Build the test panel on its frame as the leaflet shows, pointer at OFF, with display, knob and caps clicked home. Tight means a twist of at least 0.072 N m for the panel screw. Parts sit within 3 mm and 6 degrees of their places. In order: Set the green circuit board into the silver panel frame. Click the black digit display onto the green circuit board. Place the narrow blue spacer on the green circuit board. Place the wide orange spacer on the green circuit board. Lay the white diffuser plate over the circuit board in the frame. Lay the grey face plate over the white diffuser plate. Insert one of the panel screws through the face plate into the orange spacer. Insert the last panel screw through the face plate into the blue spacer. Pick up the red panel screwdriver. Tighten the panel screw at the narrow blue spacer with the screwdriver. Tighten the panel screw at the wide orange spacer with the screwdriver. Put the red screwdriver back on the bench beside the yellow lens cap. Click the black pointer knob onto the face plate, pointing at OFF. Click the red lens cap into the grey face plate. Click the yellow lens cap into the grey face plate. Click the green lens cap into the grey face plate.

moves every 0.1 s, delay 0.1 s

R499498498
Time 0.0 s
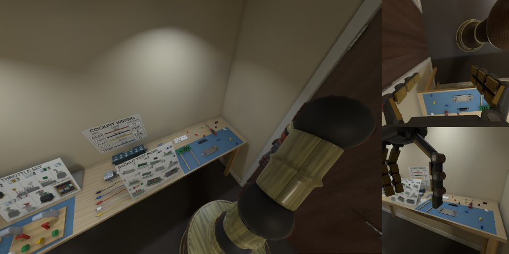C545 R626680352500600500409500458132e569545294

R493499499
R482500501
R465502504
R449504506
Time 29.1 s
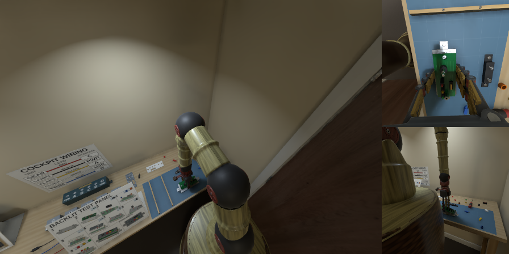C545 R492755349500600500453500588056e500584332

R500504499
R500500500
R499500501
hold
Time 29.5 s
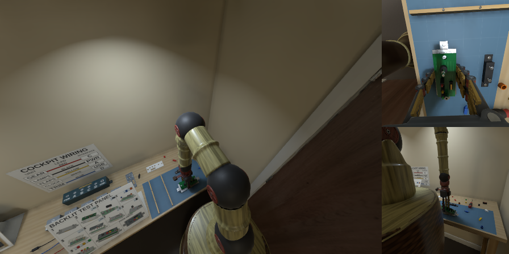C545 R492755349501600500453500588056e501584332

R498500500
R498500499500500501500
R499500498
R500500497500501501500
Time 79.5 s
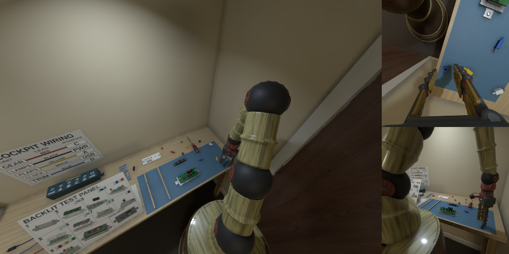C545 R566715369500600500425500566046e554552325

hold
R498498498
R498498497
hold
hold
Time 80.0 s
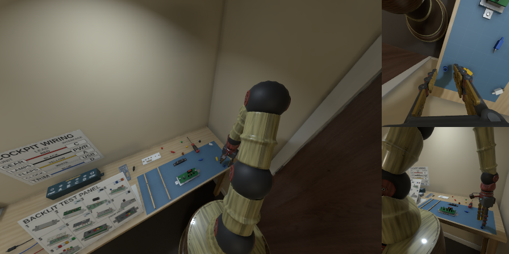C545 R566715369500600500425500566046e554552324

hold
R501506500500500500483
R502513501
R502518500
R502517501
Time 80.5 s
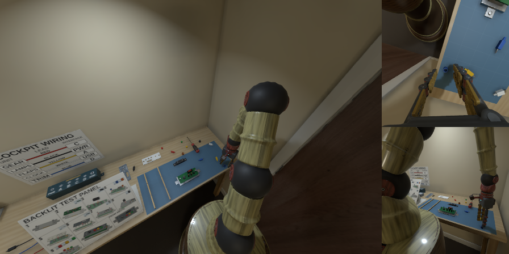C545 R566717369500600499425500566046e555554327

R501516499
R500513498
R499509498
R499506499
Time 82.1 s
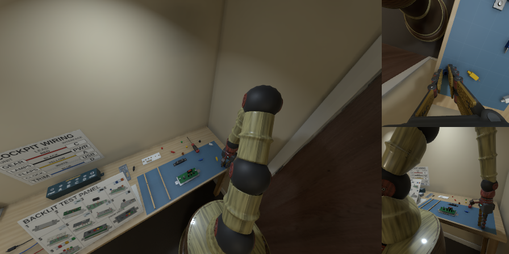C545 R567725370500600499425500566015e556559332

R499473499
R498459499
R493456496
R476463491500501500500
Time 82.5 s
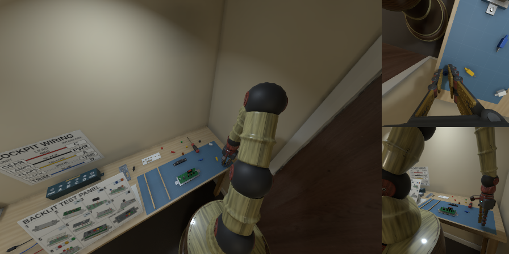C545 R566716369500600500425500566015e554553325

R456475485
R441489479500502500500
R435495478
R434499477499502501500
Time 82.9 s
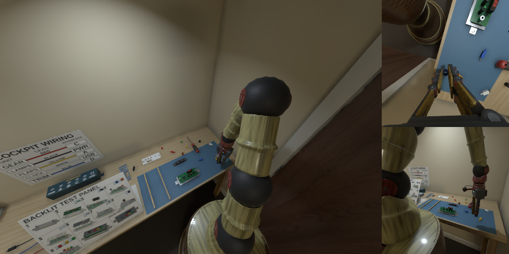C545 R552705365501600500426500567015e544544315

R435499477
R435499476500502502500
R435498476500502502500
R435499476500502502500
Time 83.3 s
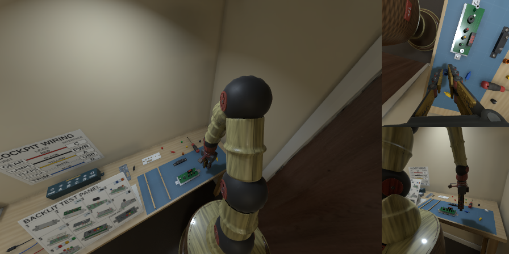C545 R526705357501600500427501569015e531542311

R435499477499502502500
R435499477499502502500
R437500478499502502500
R446505481
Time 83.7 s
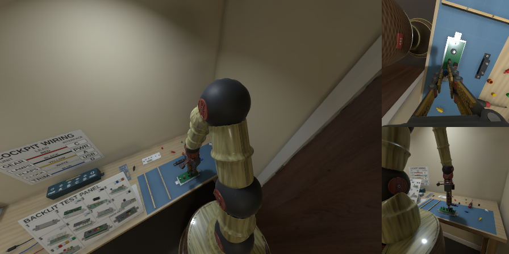C545 R501705349501600500429501571015e518542306

R458511485500501502500
R477515491
R492515496
R501510499
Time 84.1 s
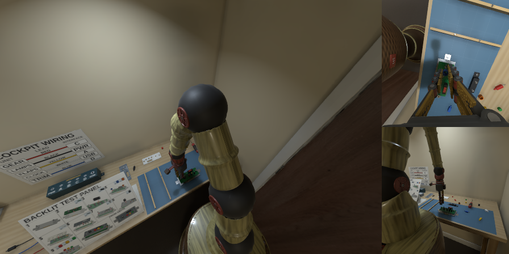C545 R483709343501600501430500572015e508545306

hold
hold
hold
hold
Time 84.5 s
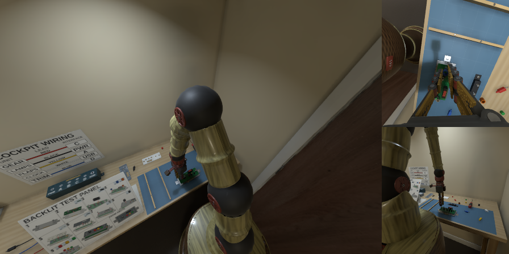C545 R483712343499600500430499572015e506546308

hold
hold
R503499501
hold
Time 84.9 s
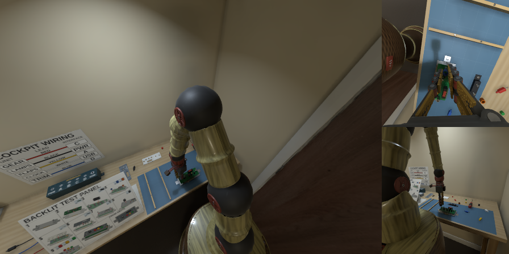C545 R483712343500600500430500572015e506546308

hold
hold
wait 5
R500500499
R499501499500501500500
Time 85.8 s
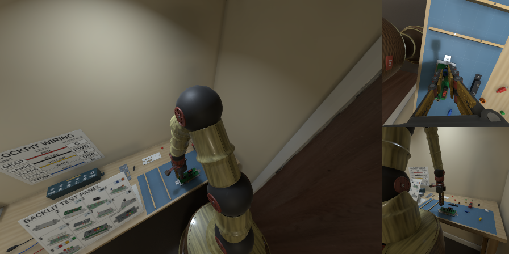C545 R483712343500600500430500572015e506546308

R499504499
R500506499
R501507499
R502506499
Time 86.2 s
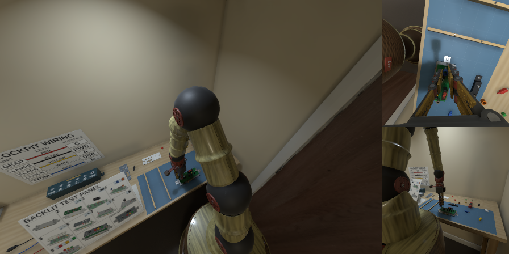C545 R483714343500600500431500572015e505548310

hold
hold
hold
hold
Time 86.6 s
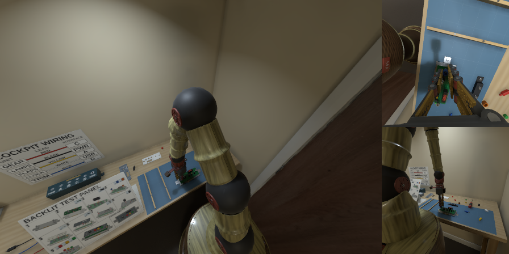C545 R483716343500600500431500572015e504549311

R501499500
R501501500
R501506500
R501508499
R501507499
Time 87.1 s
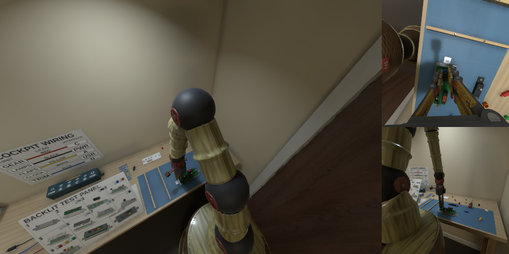C545 R482717343500600500431500572015e503550312

R501504500
hold
R502500499
hold
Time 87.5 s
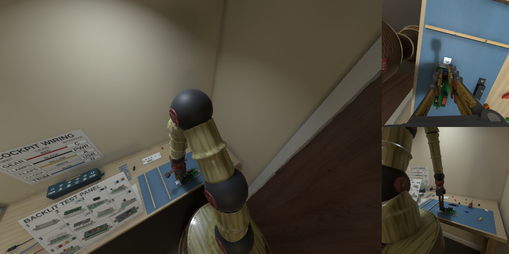C545 R482719343500600500431500572015e502551314

hold
R502500499499500500510
R502500499500500500507
hold
R502500499500500500500
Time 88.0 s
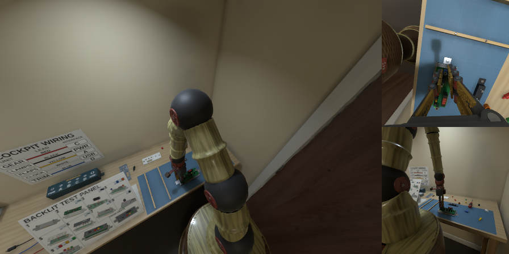C545 R482719343500600500431500572015e502551314

hold
hold
R501491499
R501479499
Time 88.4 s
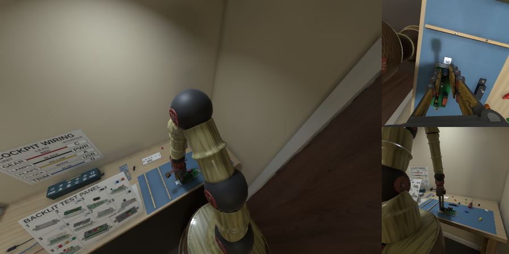C545 R483719343500600500431500572022e502552314

R501469508500501500500
R503466523500505500500
R504473543500509500500
R505486559500513500500
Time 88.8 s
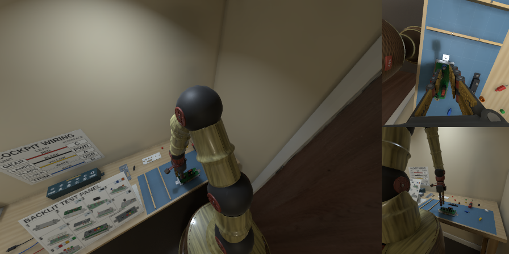C545 R483710347500600500433500574022e507546309

R505496569500515500500
R506500571500516499500
R506499570500516499500
R506499568501515500500
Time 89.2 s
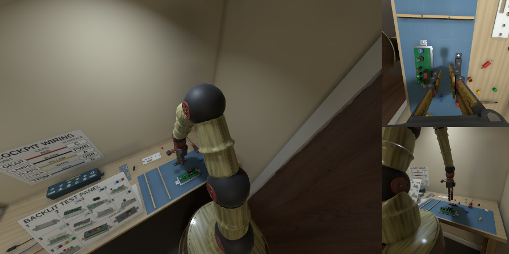C545 R485706371500600499448501586022e510550318

R506503561501513500500
R505511548501511500500
R503518529501507500500
R501519513502503500500
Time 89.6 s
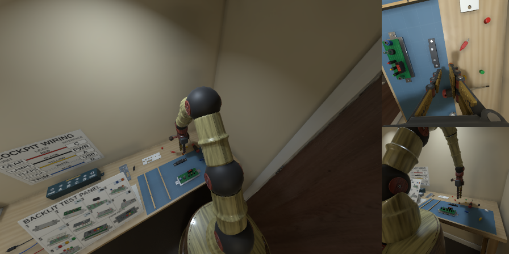C545 R487708395500600498465502594022e511560331

R501514501
R501506498
hold
hold
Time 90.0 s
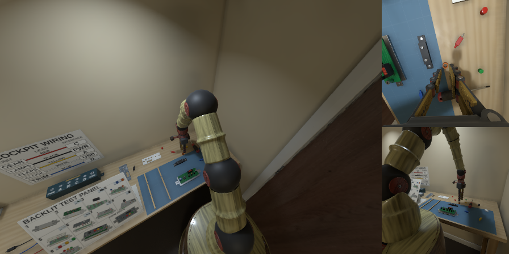C545 R487714398500600499468501595022e510564335

R500499500500500500510
hold
hold
hold
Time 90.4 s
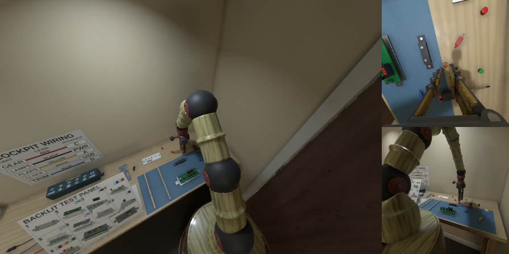C545 R487714399500600500468500595022e510564336

hold
hold
R501500499
R500506498
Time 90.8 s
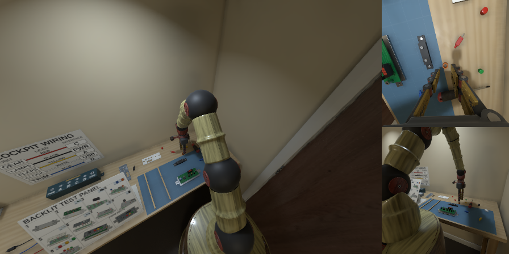C545 R487714399500600500468500595032e510564336

R499513497
R498518497
R499518498
R500516498
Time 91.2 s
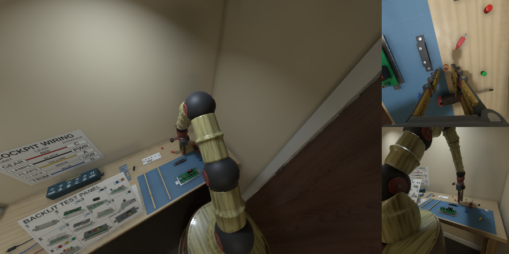C545 R487719398500600499468501595032e509567338

R501514498
R501510499
R501506499
hold
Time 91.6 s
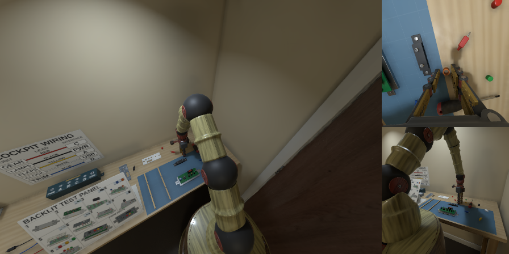C545 R486725398500600500468500595032e508571341

hold
R501503499
hold
hold
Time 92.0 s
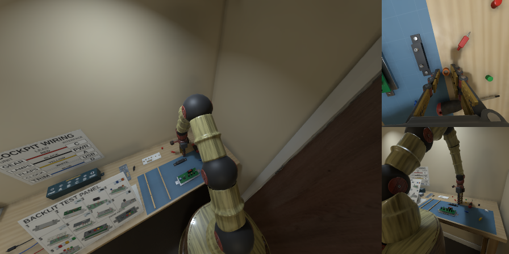C545 R486726398500600500468500595031e507571341

R501499500500500500490
R501495500500500500490
R501494501500500500490
hold
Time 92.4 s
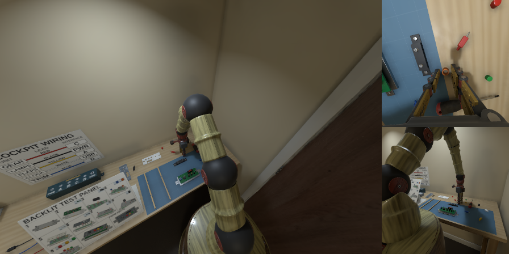C545 R486725398500600500468500595032e508571341

hold
hold
R501498499500500500481
hold
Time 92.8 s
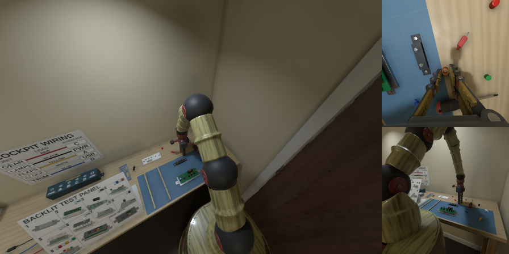C545 R486724398500600500468500595019e508570340

hold
hold
hold
hold
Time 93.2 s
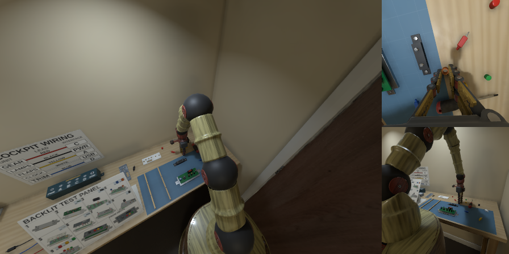C545 R486724398500600500468500595018e508570340

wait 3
R500486498
R500473498
R501459498
R506456492
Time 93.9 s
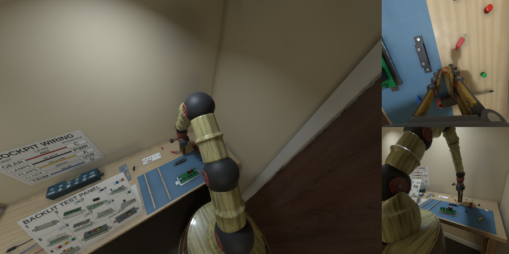C545 R486718398500600500468500595018e509567337

R515463478500501500500
R526476460499502500500
R534489447499502500500
R537494443499502500500
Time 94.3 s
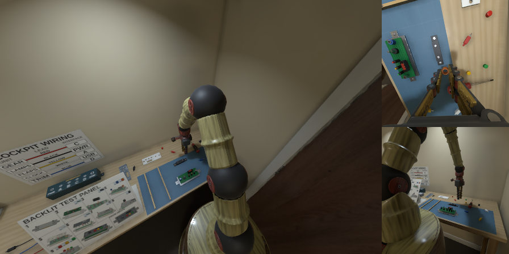C545 R493706387500600500469499595018e514556327

R537498442499502500500
R535500444499502499500
R530505452499502499500
R523511463
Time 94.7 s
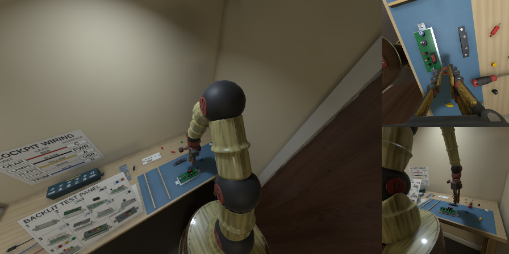C545 R506705366499600501472499596018e521547315

R514516479
R505515492
R501509499
hold
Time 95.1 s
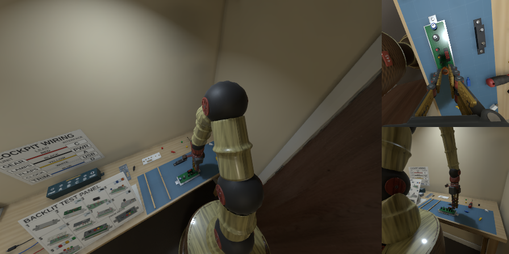C545 R511712358500600499472501596018e522547316

hold
R501498498
hold
Re499501505
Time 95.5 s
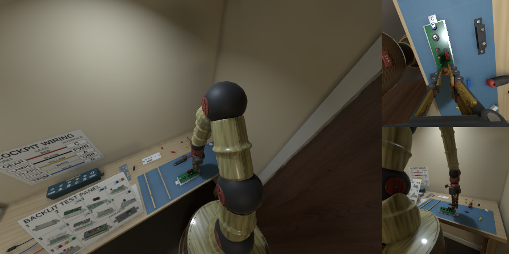C545 R511712358500600500472500596018e522548316

hold
hold
hold
hold
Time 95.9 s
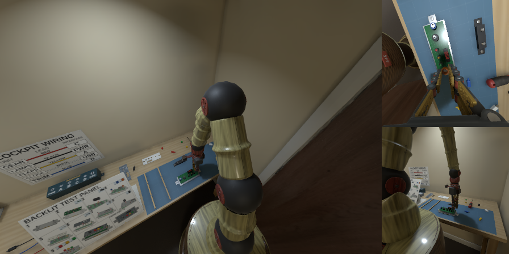C545 R511713358500600500472500596018e522548317

R501499499
R501501500
R501504500
R501507500
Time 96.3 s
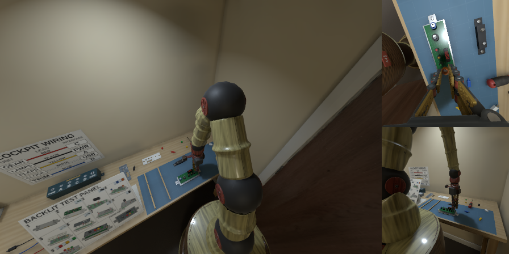C545 R511713358500600500472500596018e522548317

R501507499
R501506499
hold
hold
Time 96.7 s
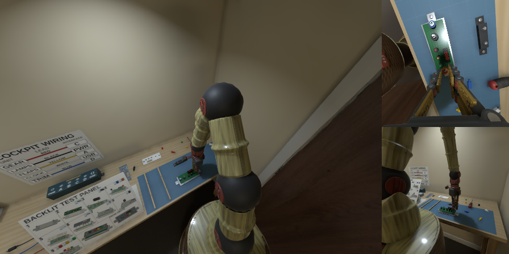C545 R511715359500600500472500596018e522550319

R500501499
R500500499
hold
hold
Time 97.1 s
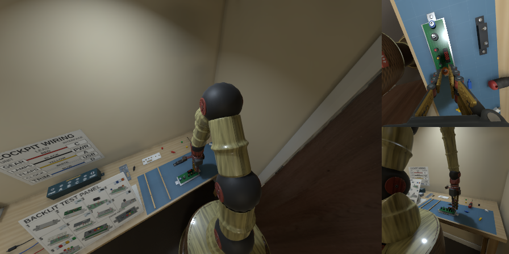C545 R511715359500600500472501596018e521550319

R500500499
R500500498
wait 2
R501500498
R502500498
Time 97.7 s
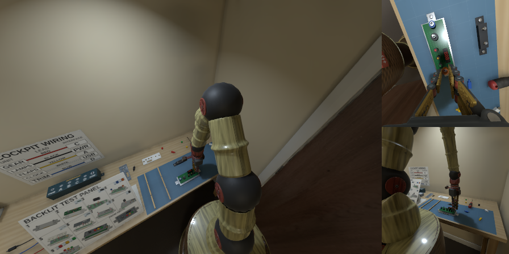C545 R511715359500600500472500596018e521550319

R502501499
hold
R501501500
R500501500
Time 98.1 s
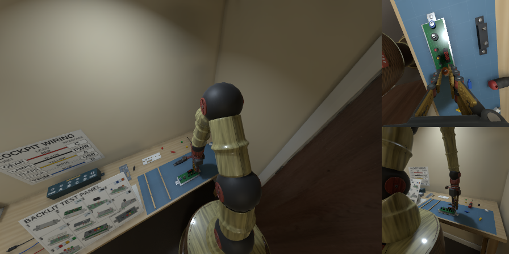C545 R511715359500600500472500596018e522550319

R500501499
hold
R501502498
hold
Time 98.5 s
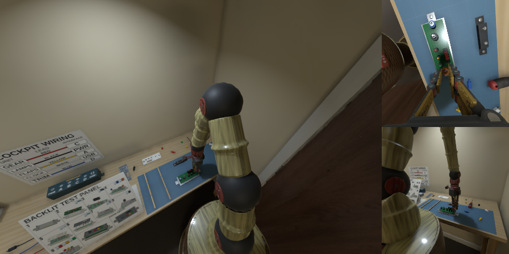C545 R511715359500600500472500596018e521550319

hold
R501500498
R502498498
hold
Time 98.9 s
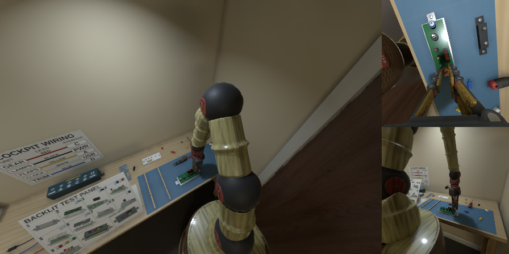C545 R511715359500600500472500596018e522550319

hold
R501498499
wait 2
R500501499
R500503500
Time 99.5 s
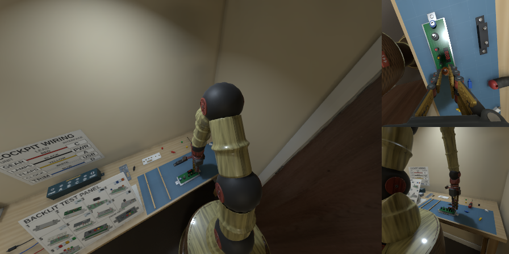C545 R511715358500600500472500596018e522550319

hold
hold
R501501500
R501500500
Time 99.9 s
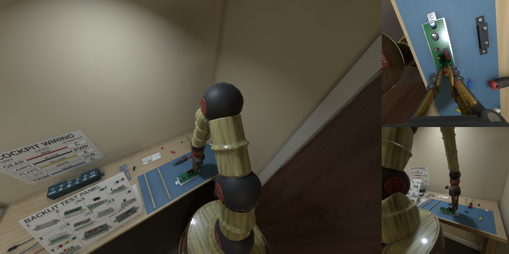C545 R511715359500600500472500596018e521550320

hold
R500500500
hold
R500500499
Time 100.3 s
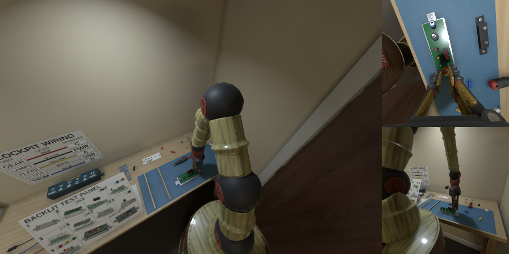C545 R511715359500600500472500596018e522550319

R500500498
R501500498
R502500498
hold
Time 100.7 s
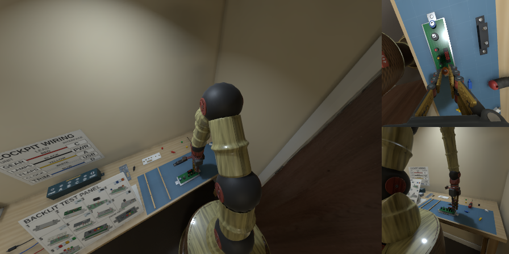C545 R511716358500600500472500596018e522550319

R502499500
hold
R501499500
hold
hold
